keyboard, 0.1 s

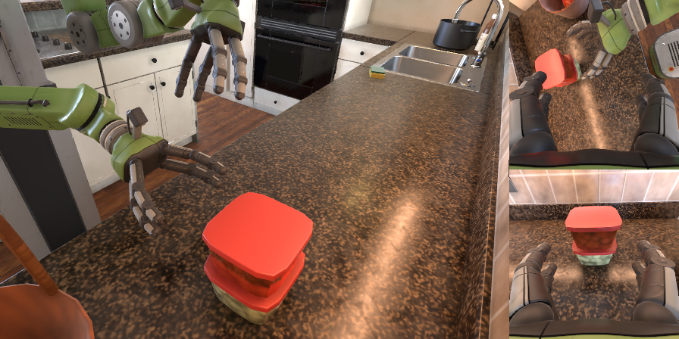R -89 318 364, 79 31 -53, -56 0 -83, 126, tips 18 -71 147, 18 71 147, -18 71 147, -18 -71 147. L -72 192 493, -13 85 -51, -56 36 75, 126, tips 19 77 145, 18 -77 144, -18 -78 144, -18 77 144. Camera 1354, 3 58 82, 100 -5 0

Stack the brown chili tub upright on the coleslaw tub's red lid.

R> a1 w1
